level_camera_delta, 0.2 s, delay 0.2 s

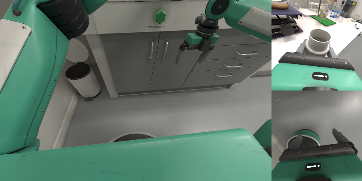R 265 270 389, 0 100 0, 100 0 10, 110. L 236 5 644, 58 27 77, 80 0 -60, 65. Camera 949, 0 80 61, 100 0 0

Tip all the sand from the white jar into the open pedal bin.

R500500500500500500500 L499504500500500500491
